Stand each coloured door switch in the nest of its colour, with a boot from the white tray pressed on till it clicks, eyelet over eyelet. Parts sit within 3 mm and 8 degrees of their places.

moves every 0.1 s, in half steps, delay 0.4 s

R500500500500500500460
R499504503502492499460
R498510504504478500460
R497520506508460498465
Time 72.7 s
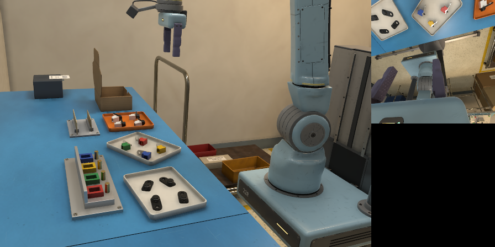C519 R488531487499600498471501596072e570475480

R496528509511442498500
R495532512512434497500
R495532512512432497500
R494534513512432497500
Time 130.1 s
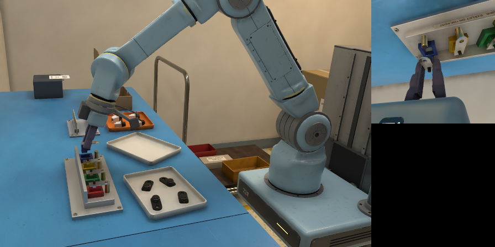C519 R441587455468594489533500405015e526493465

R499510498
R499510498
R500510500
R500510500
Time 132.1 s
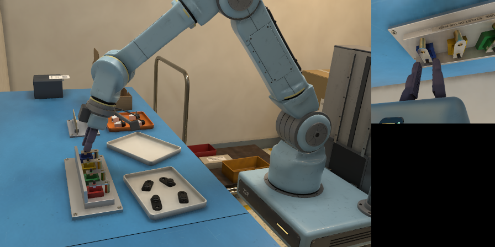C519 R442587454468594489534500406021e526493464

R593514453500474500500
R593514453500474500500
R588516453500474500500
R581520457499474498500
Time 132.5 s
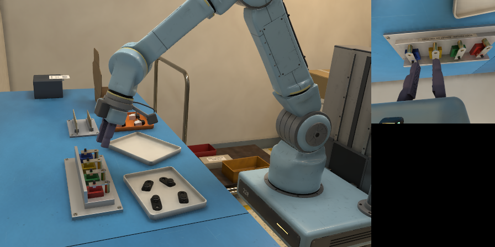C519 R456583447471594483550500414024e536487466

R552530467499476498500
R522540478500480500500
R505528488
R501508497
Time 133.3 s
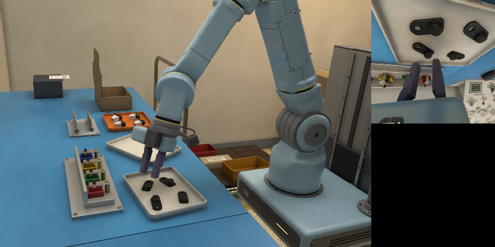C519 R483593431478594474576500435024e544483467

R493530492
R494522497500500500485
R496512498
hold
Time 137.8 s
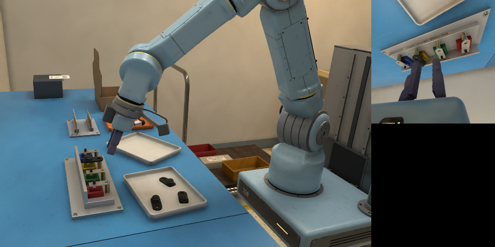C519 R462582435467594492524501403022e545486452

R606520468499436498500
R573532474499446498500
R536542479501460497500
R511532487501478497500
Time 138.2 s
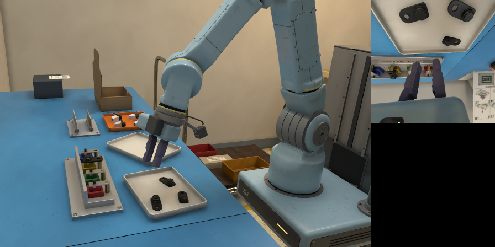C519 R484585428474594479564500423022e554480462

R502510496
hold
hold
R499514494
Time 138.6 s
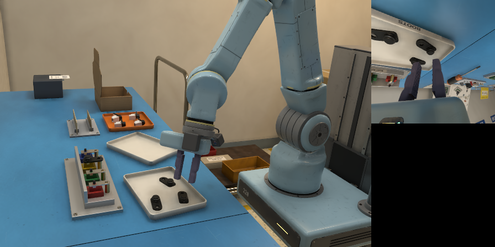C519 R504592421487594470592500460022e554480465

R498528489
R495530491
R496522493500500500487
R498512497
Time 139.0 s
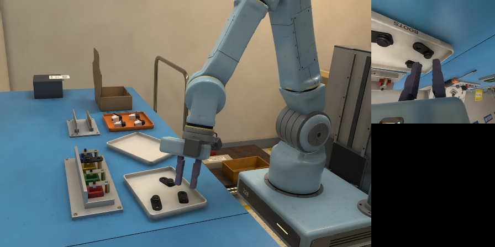C519 R504593421488594469593500463022e552480465

hold
hold
hold
hold
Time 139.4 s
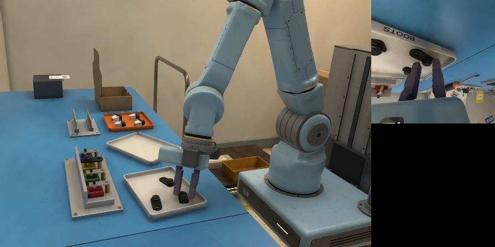C519 R504599419488595469593499463022e546483463

R500498500
R499484498500506500500
R493470500498516501496
R461460497498538501504
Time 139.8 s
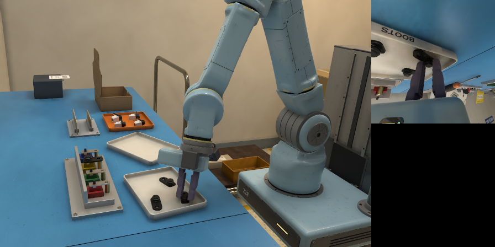C519 R503599419488595469593500463014e546483463

R425460495500558500500
R404464491502568499500
R401472493500572500500
R398476492500574500500e491526422
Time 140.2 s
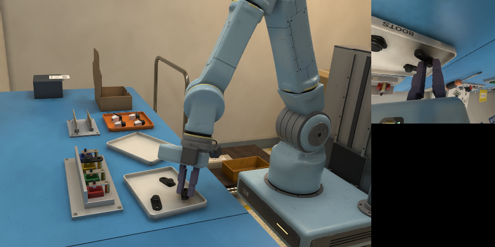C519 R503596419486594470591500458013e549482463

R396476493500574500500
R398476492501572502500
R402480495501570502500
R420500494500562500500
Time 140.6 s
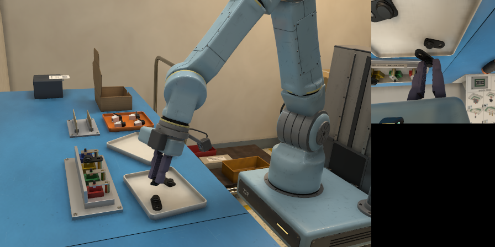C519 R484588417474594480560499420012e551483453

R440518493500550500500
R467516496500530500500
hold
hold
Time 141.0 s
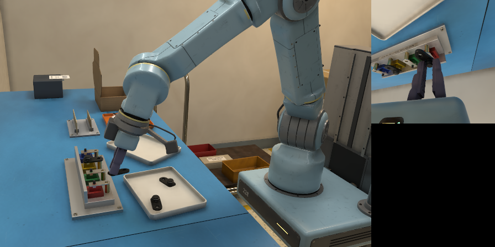C519 R461583416467594497509500400012e547492434

hold
R500510500500500500500
R500516500500502500490
R500518500
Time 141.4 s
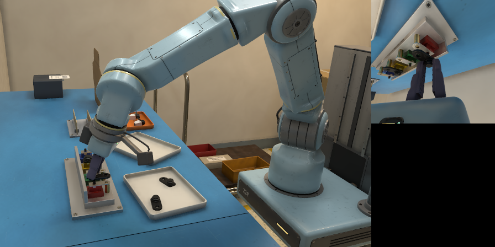C519 R453585415467594505485500401014e542500425

R500516500
R498514501
R500514500
hold
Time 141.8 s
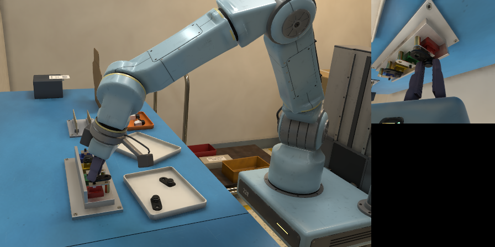C519 R453587415467594505484500401016e542501425

R501514502
hold
hold
R500508500
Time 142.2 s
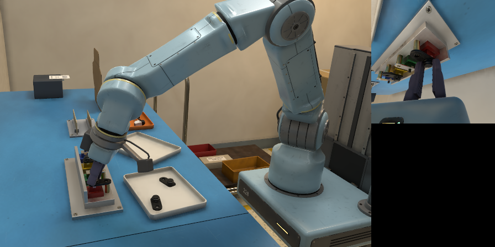C519 R453589415467594505484500401016e541501424

R500504500499500498510
R500502500500500500506
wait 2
R500498500
R499480498
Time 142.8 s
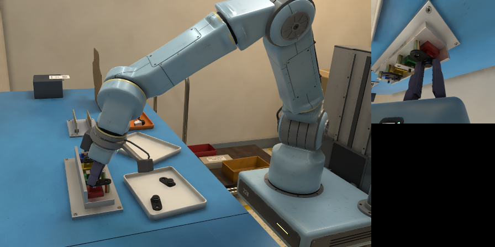C519 R453589415467594505484500401017e542501424

R503464498500504500500
R530462499500518500500
R557474499500534500500
R584498497500540500500e576494467
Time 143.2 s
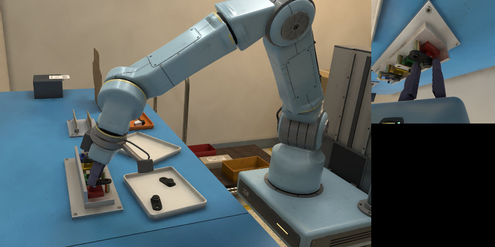C519 R453589415467594505484500401023e542501424

R600518497500540500500
R606526498500540500500
R598530501503540501500
R565542504503534501500
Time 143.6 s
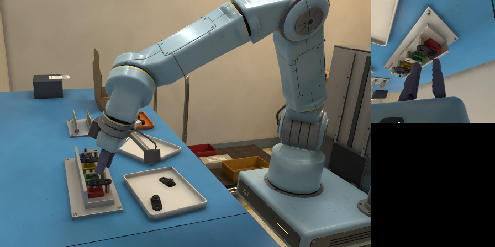C519 R460582415467594510471500404023e549498423

R532548507500526500500
R509532507500516500500
R504510502
hold
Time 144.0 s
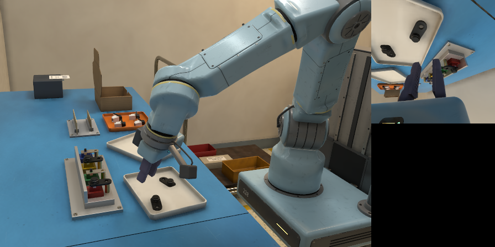C519 R481586414471594519444499417023e567498416

hold
R495514503
R490528503
R490530506
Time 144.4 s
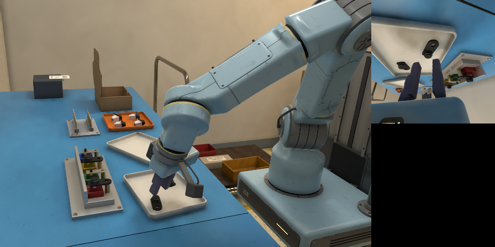C519 R486593415473593523433499425023e569502411

R497522506499500498487
R499512505
hold
hold
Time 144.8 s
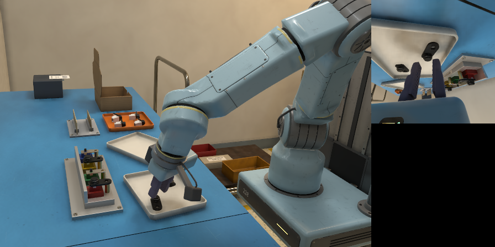C519 R485596416473594523434500425023e567503410

hold
hold
R500496500500498500500
R499482498500492500494
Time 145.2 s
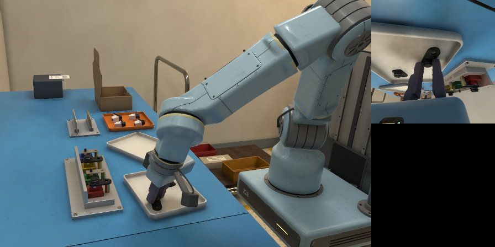C519 R484599417474594523434500425017e565504410

R496468500501482502504
R477462509500458500500
R458464515500438500500
R448470521500428500500
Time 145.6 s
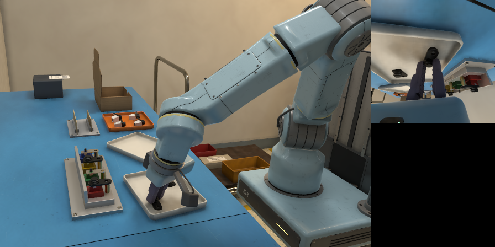C519 R484599417474594523434500425014e565504410

R451478519500428500500
R451480519498434501500
R455482517499438503500
R461484516501440502500
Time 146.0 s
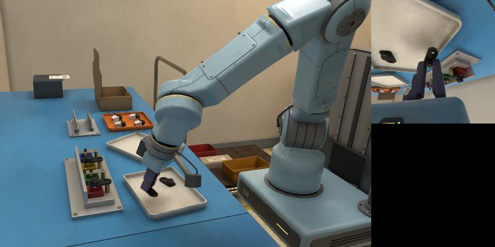C519 R479591419468594514459500409013e562496421

R461484516500442500500
R461484516500444500500
R459484517500440500500
R457484518500436500500
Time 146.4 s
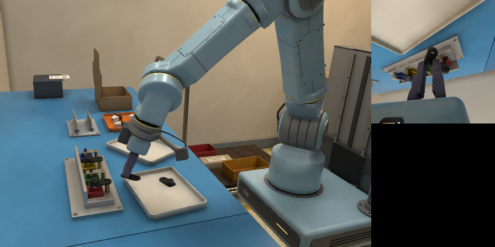C519 R470587422465594499503500400013e550489439

R457496518500436500500
R460512512500440500500
R468518505500454500500e452524521
R485510502498478501500
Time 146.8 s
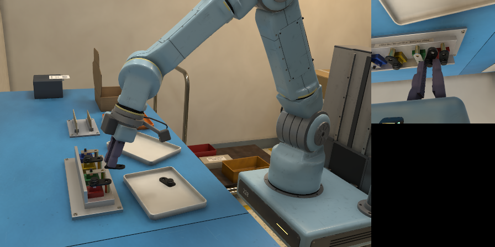C519 R461584426469594485546501411012e540488453

hold
hold
R500502500
R500502500502500499490
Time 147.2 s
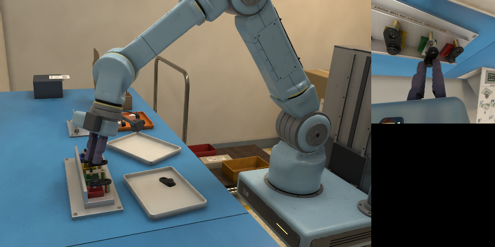C519 R451585429481594472582500443013e528493462

hold
R500508500500498500500
R502514499
R500518500
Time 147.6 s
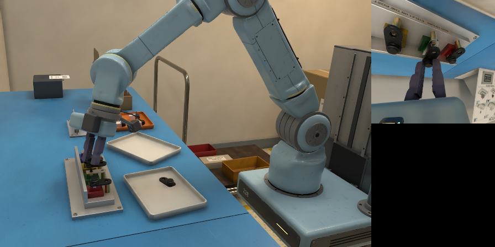C519 R451585429481594471584500445016e527493462

R500516500
R500514500
R500514500
R500514500
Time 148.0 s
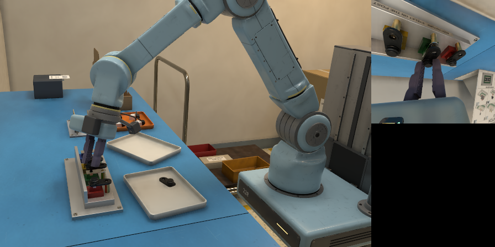C519 R451587429481594471584500446016e527494462

hold
hold
R500508500
R500502500501500497510
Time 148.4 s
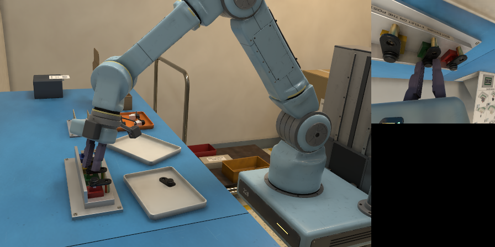C519 R451589429481594471584501446017e526494462

R500502500502500499506
hold
R500502500500500500500
R500498500
R500482500500498500500
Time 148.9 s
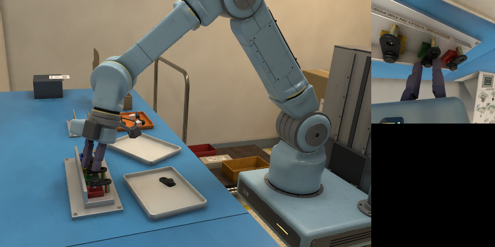C519 R451589429481594471584500446025e526494462

R507462500500496500500
R532460507500482500500
R557472515500470500500
R580492522502466499500
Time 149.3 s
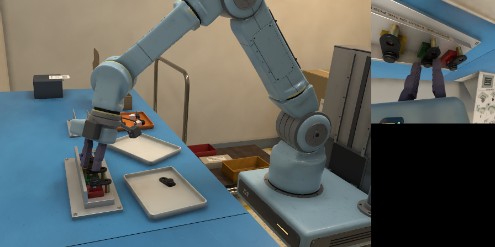C519 R451589429481594471584500446023e526494462

R599508526502466499500
R604518527500468500500
R605520529499468498500
R605522529501468497500
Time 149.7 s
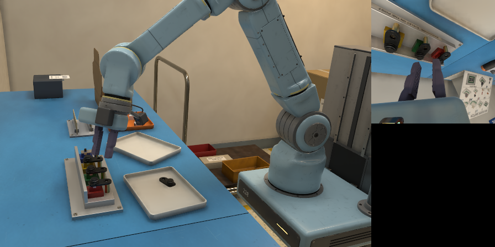C519 R460581431486594469592500460023e532489466

R599526526502468499500
R568536513502472499500
R535542500502476499500
R512528497501486497500
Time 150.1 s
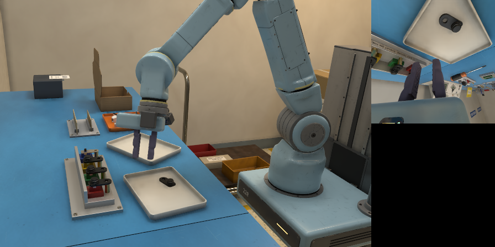C519 R483585437495594466599500484023e543483473

R504508500
R500500500500500500500
hold
R500502500
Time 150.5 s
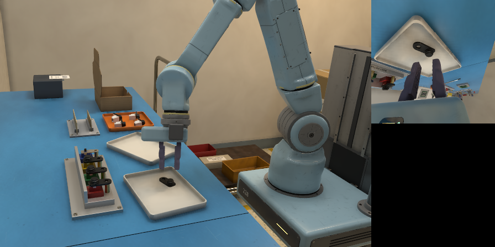C519 R496593439502594467600500504023e545482475

R502514496
R501528490
R500528488
R499522491500500500487
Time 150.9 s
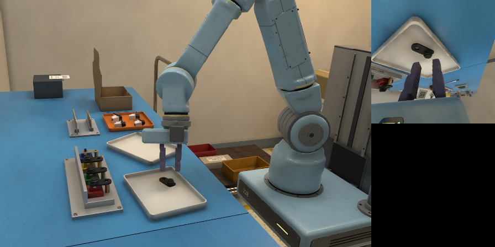C519 R496593439502594467600499505023e544482475

R500512496
hold
hold
hold
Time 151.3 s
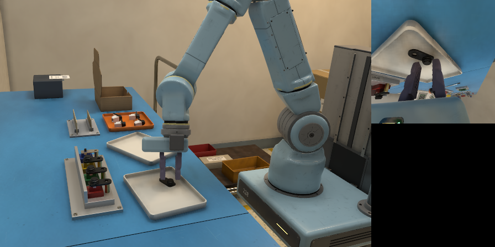C519 R496598437502594467600499505023e540484475

hold
hold
hold
R500498500
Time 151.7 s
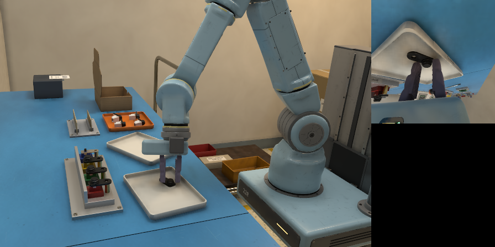C519 R496599437502594467600499505022e539485475

R498484501500506500500
R492470502500518500495
R468464509500540500500
R442466516500560500500
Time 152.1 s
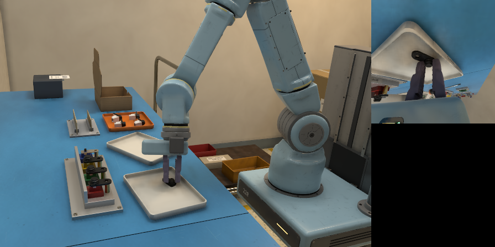C519 R496599437502594467600499505014e539485475

R427472522500570500504
R422480525501572502500
R419484524501572502500e492506467
R419484524500574500500e488508460
